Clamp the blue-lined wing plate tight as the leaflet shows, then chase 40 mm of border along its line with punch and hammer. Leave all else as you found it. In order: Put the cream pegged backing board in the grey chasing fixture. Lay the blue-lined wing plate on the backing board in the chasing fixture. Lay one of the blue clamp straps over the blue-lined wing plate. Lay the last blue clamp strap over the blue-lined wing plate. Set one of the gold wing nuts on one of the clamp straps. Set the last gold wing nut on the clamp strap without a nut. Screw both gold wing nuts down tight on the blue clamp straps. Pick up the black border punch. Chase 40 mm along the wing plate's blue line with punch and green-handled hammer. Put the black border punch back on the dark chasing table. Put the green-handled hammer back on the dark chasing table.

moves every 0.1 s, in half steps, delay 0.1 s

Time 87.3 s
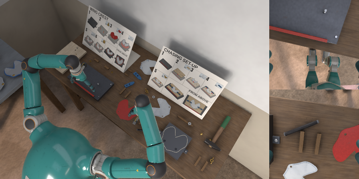C562 R504784350500600500412500548126t500425646i512574647m488574647e517748280 L417775403499600500588501452126t500575645i512426647m488426647e350744417

hold
R500498500 L500496500
R499490498e497488497 L499490498e505502506
R499478498e493474495 L499480498e509500508
R499470498e492462494 L499472498e510490505
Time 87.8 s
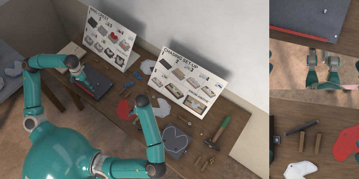C562 R504782350500600500412500548126t500425646i512574647m488574647e517747280 L417773403499600500588501452126t500575645i512426647m488426647e350744418

R500464500e489454493 L499464498e508480503
R500456500502500499500e488450495 L500454500502500499500e508474501
R500450500e486450496 L500450500e512472498
R500454500e489452496 L502454499e509470498
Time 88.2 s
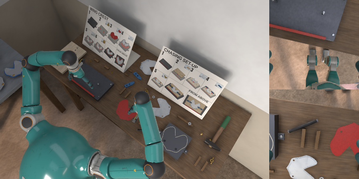C562 R503773349500600501412500548126t500425646i512574647m488574647e515737279 L417764403500600501588501452126t500575645i512426647m488426647e352740419

R502458499e490452498 L500458500e506468498
R502458499e492454497 L501460502e503466497
R500458500e490454498 L500460500e500462494
R498458501e489454496 L500458500e499460493
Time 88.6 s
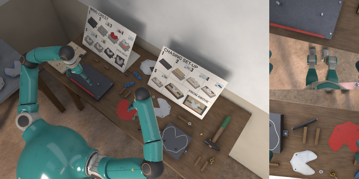C562 R504763349500600501412500548126t500425646i512574647m488574647e512726278 L417754402500600501588501452126t500575645i512426647m488426647e353733418

R500462500e490454498 L500460500e499460493
R500460500e492454497 L500458500e499460493
R500460500e492454497 L500460500e498460494
R500458500e490452495 L500458500e496458493
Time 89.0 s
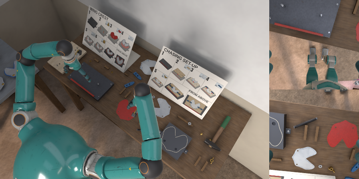C562 R503754349500600501412500548126t500425646i512574647m488574647e510716278 L417745402500600501588501452126t500575645i512426647m488426647e353724416

R500458500e490452495 L499460498e496458493
R500458500e490452495 L499458498e498458491
R500456500502500499500e488450495 L500454500e498456491
R502458499e489450493 L500458500502500499500e498458491
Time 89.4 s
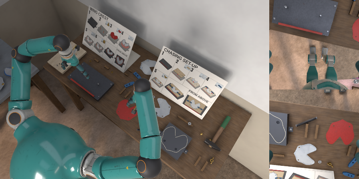C562 R503744349500600501412500548126t500425646i512574647m488574647e508705277 L417736402500600501588501452126t500575645i512426647m488426647e353714415

R499458498e489448493 L499460498e498458491
R499456498e485446495 L500456497e499456490
R500456500e485446495 L500456500e499458490
R500458500e485446495 L500458500e498458488
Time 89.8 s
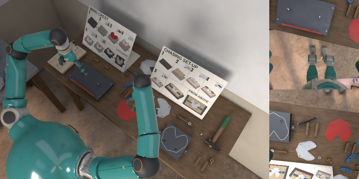C562 R503735349501600501412500548126t500425646i512574647m488574647e505694276 L417726402500600501588501452126t500575645i512426647m488426647e352705413

R500460500e482444494 L500458500e497456487
R499462498e482444494 L500462500e497460487
R500460500e479442494 L500460500e497460484
R501464502e476442497 L500464500e494460481
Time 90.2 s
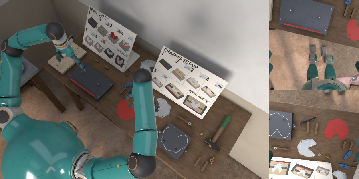C562 R503725349501600501412500548126t500425646i512574647m488574647e501681275 L417717402500600501588501452126t500575645i512426647m488426647e352696410

R501474502e476446500 L501476502e493464480
R503486503e481458503 L502488506498500501500e496474483
R504496505498500501500 L502496506e499488490
R503506503 L504504505498500501500
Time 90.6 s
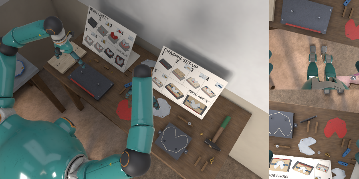C562 R503720349500600501412500548126t500425646i512574647m488574647e496670275 L417712402499600501588501452126t500575645i512426647m488426647e351688406

R501504502 L503504503
hold
hold
L497496497
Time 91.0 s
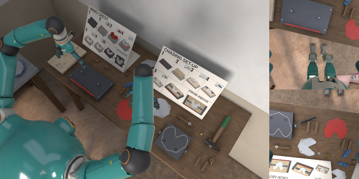C562 R504721350500600500412500548126t500425646i512574647m488574647e496669276 L417713403499600500588501452126t500575645i512426647m488426647e351688406

E500510
hold
hold
hold
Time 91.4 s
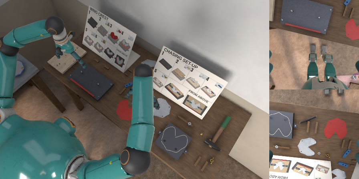C562 R504721350500600500412500548126t500425646i512574647m488574647e496669276 L417713403499600500588501452126t500575645i512426647m488426647e351688406

hold
hold
E499505
E497527
E493558
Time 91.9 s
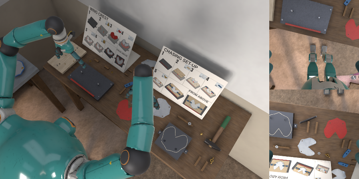C562 R504721350500600500412500548126t500425646i512574647m488574647e496669276 L417713403499600500588501452126t500575645i512426647m488426647e351688406

E489588
E487602
E487595
E491568
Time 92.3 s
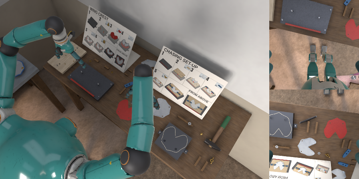C562 R504721350500600500412500548126t500425646i512574647m488574647e496669276 L417713403499600500588501452126t500575645i512426647m488426647e351688406

hold
hold
hold
hold
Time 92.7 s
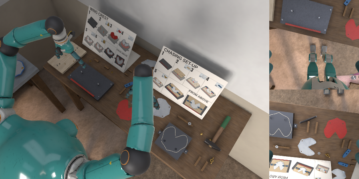C562 R504721350500600500412500548126t500425646i512574647m488574647e496669276 L417713403499600500588501452126t500575645i512426647m488426647e351688406

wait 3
Lt500502499i500498499m500498499
Lt500510494i500490495m500490495
Lt500519488i500480489m500480489
Lt500523483i500475484m500475484
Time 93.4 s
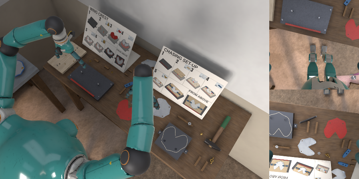C562 R504721350500600500412500548126t500425646i512574647m488574647e496669276 L417713403499600500588501452126t500580643i512421644m488421644e351688406

Lt500519485i500480486m500480486
hold
hold
hold
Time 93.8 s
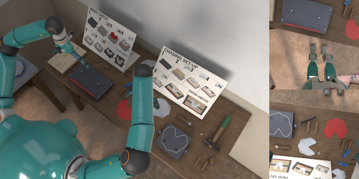C562 R504721350500600500412500548126t500425646i512574647m488574647e496669276 L417713403499600500588501452126t500601627i512399630m488399630e351688406

Lt500500499
hold
R503498497
R506496494500502500500
R509492489503506500500
R511490486503506500500
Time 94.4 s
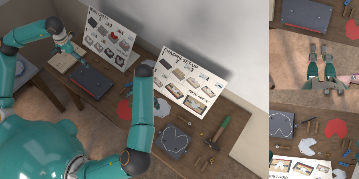C562 R504721349500600500412500548126t500425646i512574647m488574647e496669276 L417713403499600500588501452126t500602626i512398629m488398629e351688406

R514488480503506500500e499498479
R517486478504508499500e497496475
R519484473504510499500e500500469
R521484470506512500500e503504466
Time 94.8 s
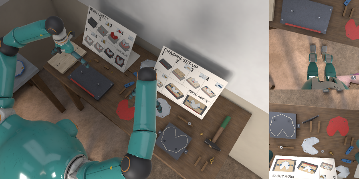C562 R507718345500600503415498553126t500425646i512574647m488574647e496669270 L417713403499600500588501452126t500601626i512398629m488398629e351688406

R523486466506514503500e503506463
R523486463506514503500e505508459
R522488462506512503500e506512458
R522492462507512504500e507516456
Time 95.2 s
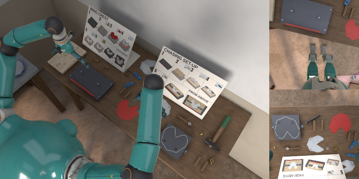C562 R512715338499600508421495561126t500425646i512574647m488574647e497671262 L417713403499600500588501452126t500601626i512398629m488398629e351688406

R522496462508514506500e509520458
R520498463507514507500e509522458
R517504463506512509500e513526462
R514508466507510510500e516530462
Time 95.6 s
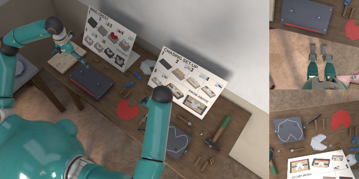C562 R517714330496599514428487568126t500425646i512574647m488574647e499675252 L417713403499600500588501452126t500601626i512398629m488398629e351688406

R510512473507508513500e517534466
R506516477506508514500e519536473
R503520483506506514500e520538478
R497522489504502513500e523540483
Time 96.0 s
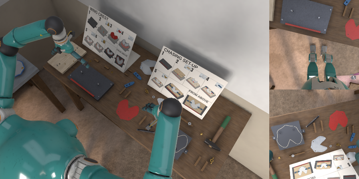C562 R519717324488597520434477572126t500425646i512574647m488574647e503683245 L417713403499600500588501452126t500601626i512398629m488398629e351688406

R493524496503500514500e526542492
R490526501503498514500e527542499
R489526508501496513500e527540504
R483522514500494511500e527538513
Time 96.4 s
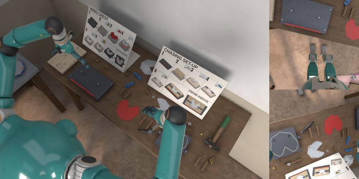C562 R517722323478595523437468571126t500425646i512574647m488574647e509692243 L417713403499600500588501452126t500601626i512398629m488398629e351688406

R479522518499492510500e528536520
R479518524499490507500
R484512527499490504500
R487514530496490501500e524520541
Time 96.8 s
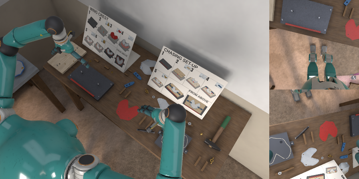C562 R513726327470593521435464567126t500425646i512574647m488574647e515700247 L417712403499600500588501452126t500601626i512398629m488398629e351688405

R487506532496488499500e519512543
R484500535496486496500e518506550
R483500534496488493500e515504550
R481498532494490491500e510498544
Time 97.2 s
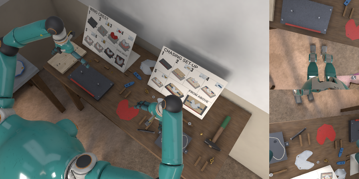C562 R510728334469594515429467562126t500425646i512574647m488574647e520703256 L417712403499600500588501452126t500601626i512398629m488398629e351688405

R483496531494488491500e507492547
R486492531496488487500e501488547
R490494530494490486500e504486544
R490490527496490484500e501482541
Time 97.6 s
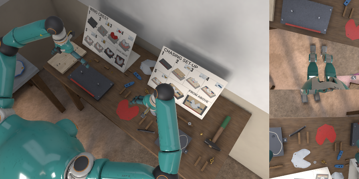C562 R506727341476597509422475557126t500425646i512574647m488574647e521702267 L417712403499600500588501452126t500601626i512398629m488398629e351688405

R491488523496490484500e498480538
R493490521496492484500e497482537
R494486520496492484500e496480530
R496486516497494486500e494480523
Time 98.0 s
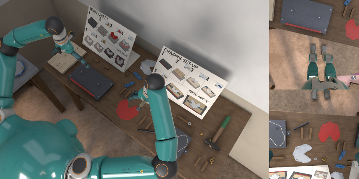C562 R505725346487599504416487552126t500425646i512574647m488574647e521698276 L417713403499600500588501452126t500601626i512398629m488398629e351688406

R496490513497496489500e494482520
R496490510499496490500e494484517
R497492508497496491500e496488516
R497494506497498494500e497492511
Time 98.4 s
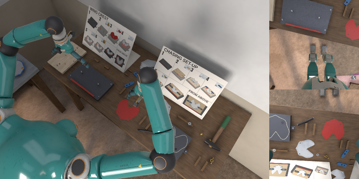C562 R504722349496600502413496549126t500425646i512574647m488574647e519694280 L417712403499600500588501452126t500601626i512398629m488398629e351688405

R499496504500500497500e497494506
R499498501
hold
hold
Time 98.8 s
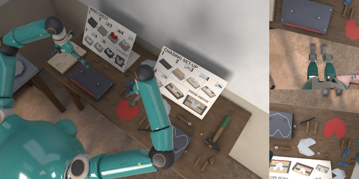C562 R504721350500600501412499548126t500425646i512574647m488574647e519693282 L417712403499600500588501452126t500601626i512398629m488398629e351688405

hold
L493504504t500499501i500501500m500501500
L463528525t500498502i500501501m500501501e446496502
L432556548t500490508i500507506m500507506e405488498
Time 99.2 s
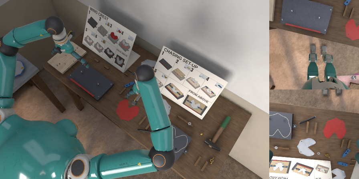C562 R504721350499600501412499548126t500425646i512574647m488574647e519693282 L417713403499600500588501452126t500601626i512398629m488398629e350688406

L415566556t500499501i500502501m500502501e393506499
L412566556t500490506i500509506m500509506e401526502
L415570556t500501500i500500499m500500499e411536501
L416568557t500494504i500502501m500502501
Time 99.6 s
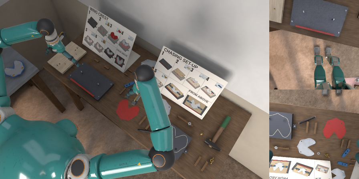C562 R503721350499600501412499548126t500425646i512574647m488574647e519693282 L400726414499600500588501452126t500596630i512403633m488403633e329690406

L415566559t500486508i500509505m500509505
L413570557t500503498i500499499m500499499
L415568556
L416568557
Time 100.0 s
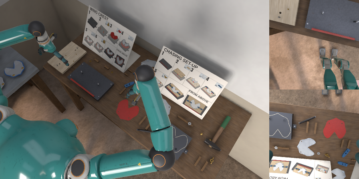C562 R504721350499600501412499548126t500425646i512574647m488574647e519693282 L381742427499600500588500452126t500587636i512409636m488409636e312698404

L416568557t500504497
L416566557
L416566557
L415568556
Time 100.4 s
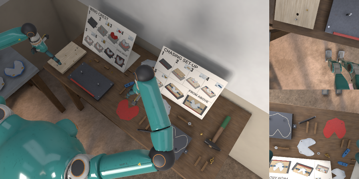C562 R504721350499600501412499548126t500425646i512574647m488574647e519693282 L362757440499600499588500452126t500597630i512404632m488404632e300705400

L413568557
L415568559503502500500
L416568557
L416568555
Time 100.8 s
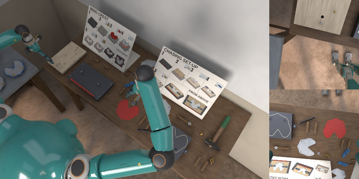C562 R504721350499600501412499548126t500425646i512574647m488574647e519693282 L343772452500600499587500451126t500597630i512404632m488404632e293709397

L415568556
L422564552e506520509
L453540532
L486510511
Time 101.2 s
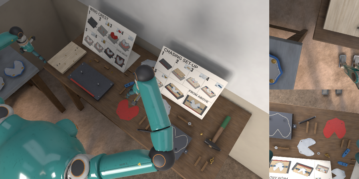C562 R504721350499600501412499548126t500425646i512574647m488574647e519693282 L324787464500600499587500451126t500597630i512404632m488404632e293715398

hold
hold
hold
hold
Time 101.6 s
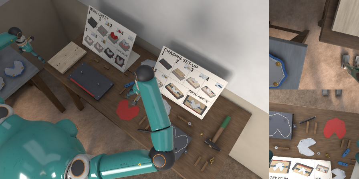C562 R504721350499600501412499548126t500425646i512574647m488574647e519693282 L323789466500600500587500451126t500597630i512404632m488404632e293715399

B503499495
B512494481
B522488463
B529484451
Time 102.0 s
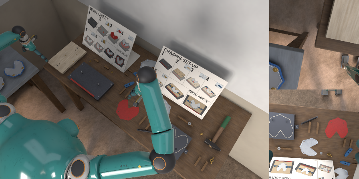C562 R507720347500600501414499551126t500425646i512574647m488574647e520693280 L331788470500600500585500448126t500597630i512404632m488404632e298715402

B531484449
B526487458
B515492474
hold
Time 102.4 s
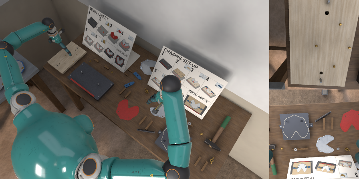C562 R527722338499600501422499563126t500425646i512574647m488574647e528693269 L370789484499600500577501437126t500597630i512404632m488404632e326715422

hold
hold
hold
hold
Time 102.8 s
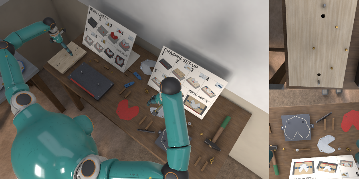C562 R526721336500600501423499563126t500425646i512574647m488574647e529693267 L369788483500600500577500436126t500597630i512404632m488404632e329715423

hold
hold
hold
hold
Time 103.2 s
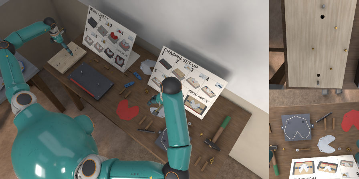C562 R526721337500600501423499563126t500425646i512574647m488574647e529693267 L370788484500600500577500436126t500597630i512404632m488404632e329715423

hold
L501536484
L501570471500498500500
L499584470
